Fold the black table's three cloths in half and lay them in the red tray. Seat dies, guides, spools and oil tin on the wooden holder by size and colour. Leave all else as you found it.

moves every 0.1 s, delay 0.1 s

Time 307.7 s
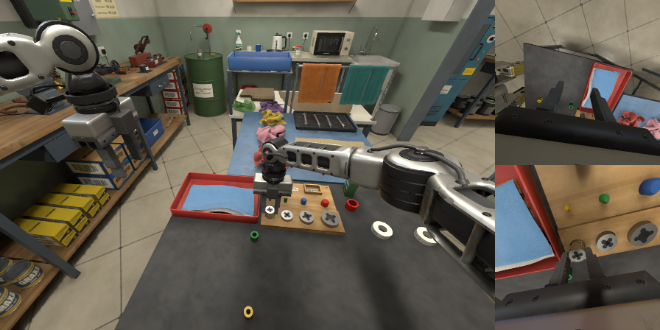C539 R518626346498598483600500490029e565550305 L437564329501600500510500599050e387522278 E500539

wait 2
R501501500
R501503500
R501505500
R500505500
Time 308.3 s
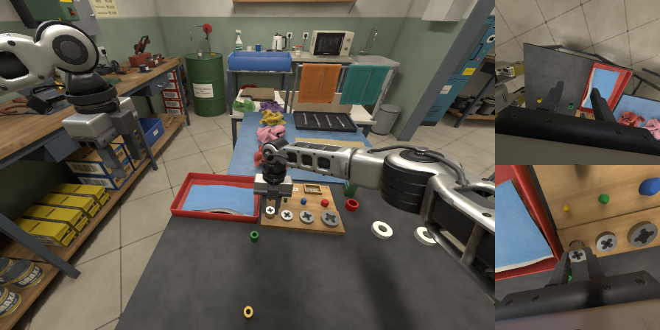C539 R518627346499599483599500490029e565550304 L437564329501600500510500599050e387522278 E500539

R500504500
R500503500
R500503499
hold
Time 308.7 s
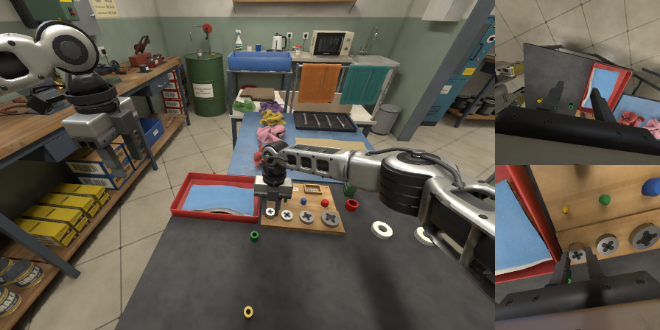C539 R518628346499599483599500490029e564551304 L437564329501600500510500599050e387522278 E500539

R500502500
R500502501
R499502500
R500502500
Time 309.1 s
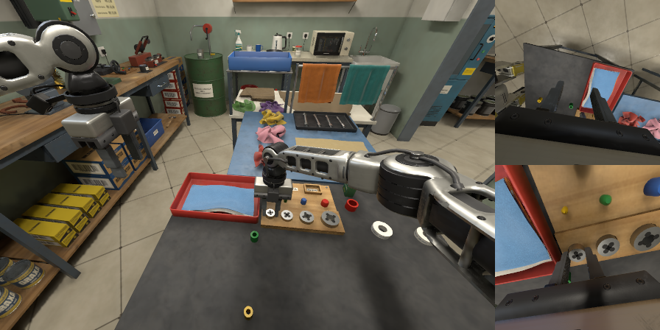C539 R518630346499598483599500490029e564552304 L437564329501600500510500599050e387522278 E500539

R500502500
R500502500
hold
R500501500
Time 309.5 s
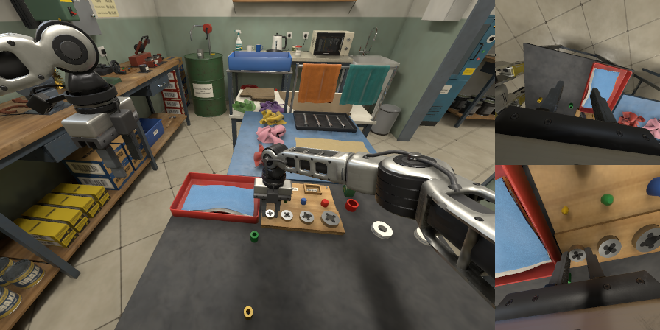C539 R518631346498598483599500490029e564553304 L437564329501600500510500599050e387522278 E500539

hold
hold
R500501500500500500510
hold
hold
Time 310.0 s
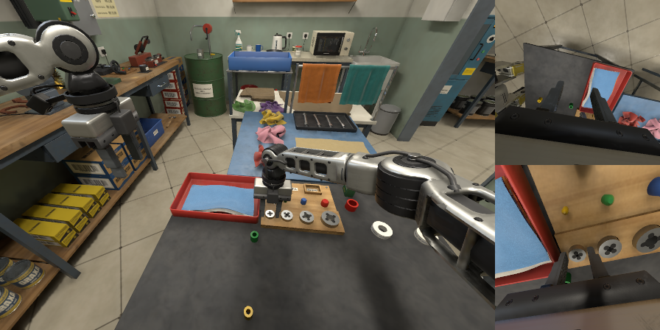C539 R518631346498598483599500490039e564553304 L437564329501600500510500599050e387522278 E500539

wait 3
R500497500
R500494500
R500488500
R500484499
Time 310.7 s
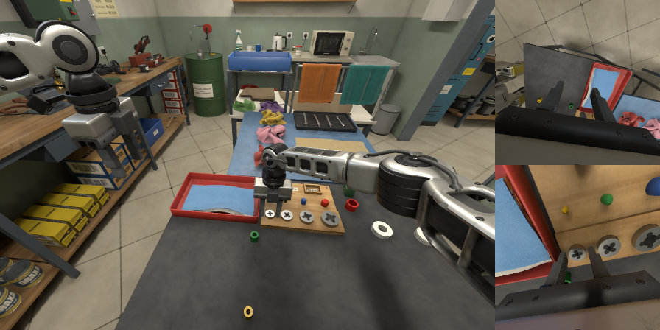C539 R518630346499599483599500490039e564552304 L437564329501600500510500599050e387522278 E500539

R498483497502500500500
R495486493503500499500
R491491488506500499500
R487496483509500499500
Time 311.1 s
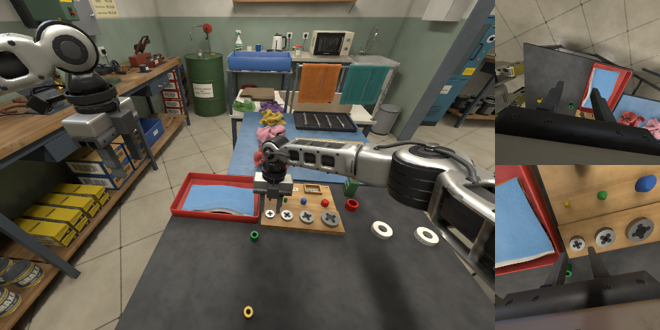C539 R517623345499599485599500490039e568548305 L437564329501600500510500599050e387522278 E500539

R484499478511500499500
R483501476511500499500
R483502478511500499500
R484504480510500499500
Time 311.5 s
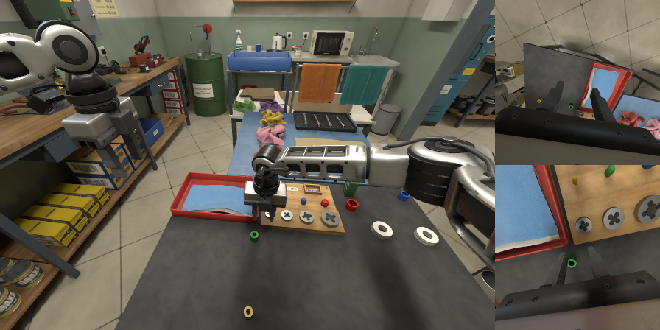C539 R511622336501600501600500490039e572545304 L437564329501600500510500599050e387522278 E500539

R487507484508500500500
R492510489505500500500
R496514494
R499516498
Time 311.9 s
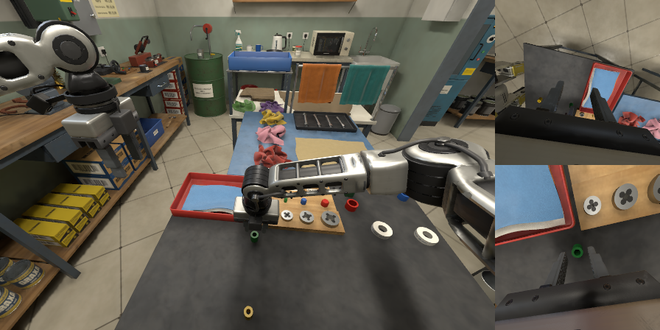C539 R505625329501599513599500490039e571546305 L437564329501600500510500599050e387522278 E500539

R500516500e495505500
R500514500
R500510501
R501507500
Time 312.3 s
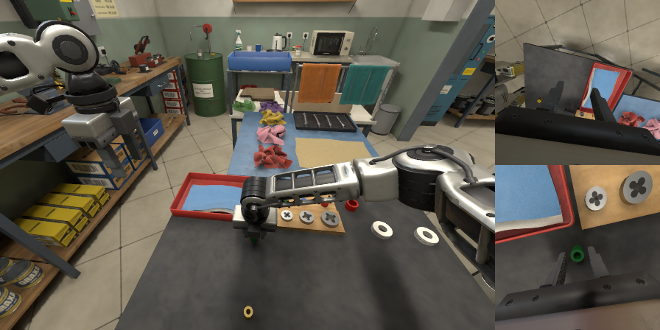C539 R505631328501599513599500490039e569549304 L437564329501600500510500599050e387522278 E500539

R500504500
R500501500
hold
hold
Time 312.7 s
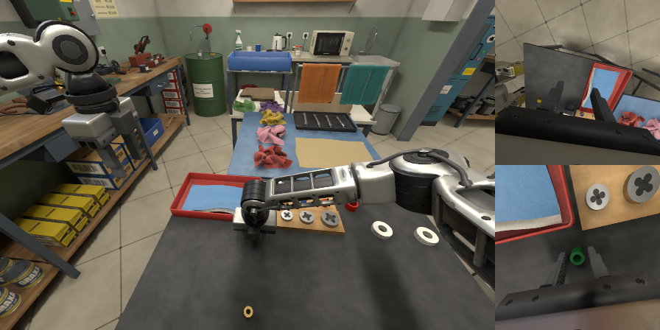C539 R505633328501599513600500490039e568550304 L437564329501600500510500599050e387522278 E500539

R500500500501500500461
hold
hold
hold
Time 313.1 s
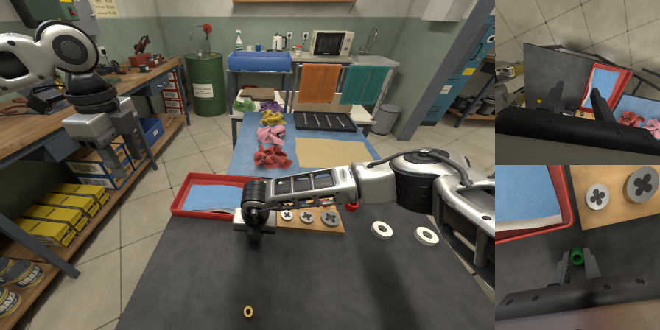C539 R505633328501599514600500490023e568550304 L437564329501600500510500599050e387522278 E500539

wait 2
R500496500
R501491500
R501484502
R503479504
R507479509
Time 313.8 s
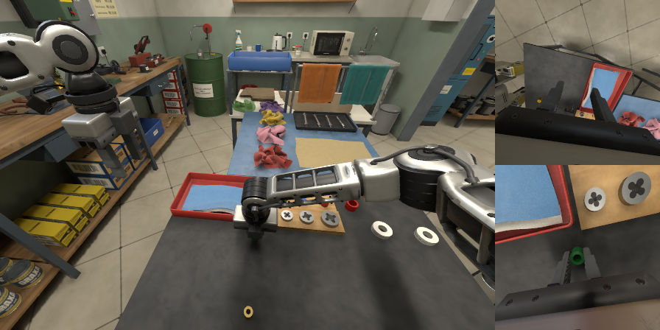C539 R505630329501599514599500490023e569548304 L437564329501600500510500599050e387522278 E500539

R513483516
R518489522
R522493527
R524497530
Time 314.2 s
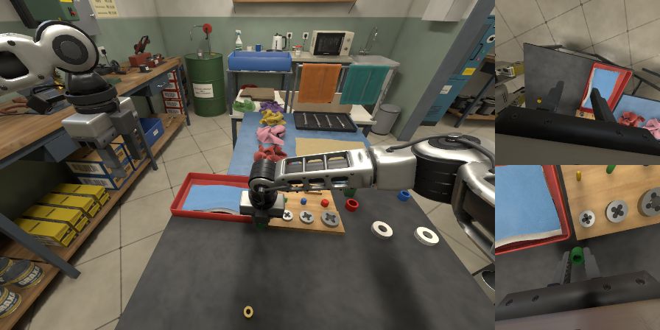C539 R511622335501599514600500490023e574543304 L437564329501600500510500599050e387522278 E500539

R525499531500501500500
R525500530
R526500530
R525501530
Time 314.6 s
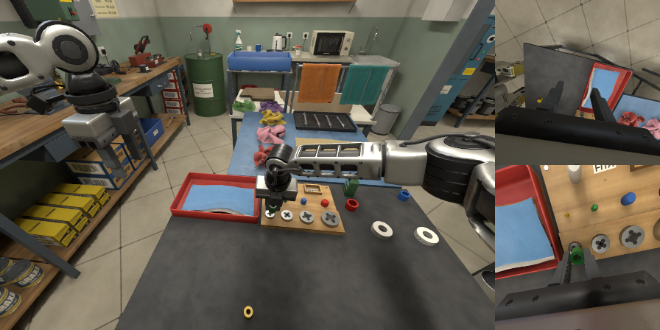C539 R521622348501599514599500489023e577543303 L437564329501600500510500599050e387522278 E500539

R523501528
R519503524
R515504518
R510505512
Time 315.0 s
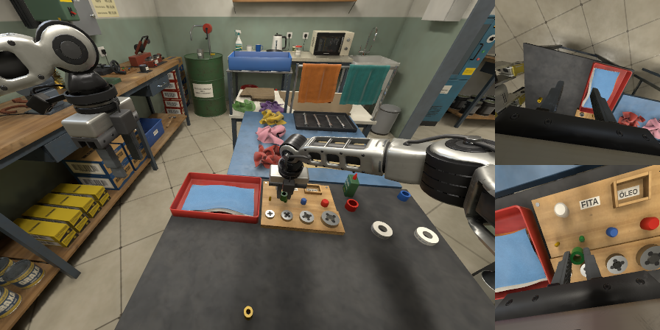C539 R531622360501599514599500489023e577545303 L437564329501600500510500599050e387522278 E500539

R505504507
hold
hold
hold
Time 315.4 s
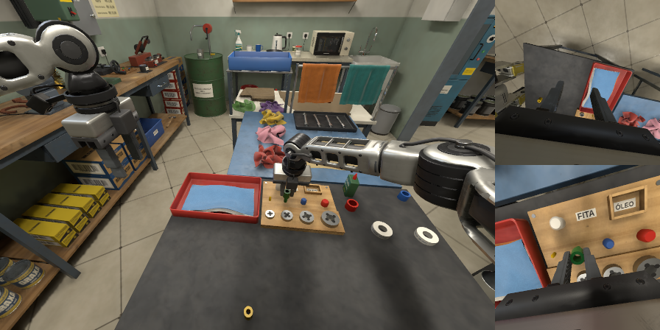C539 R534624364501599514599500489023e576546303 L437564329501600500510500599050e387522278 E500539

R501501500
R501503500
R501504500
R500503500
R499503499
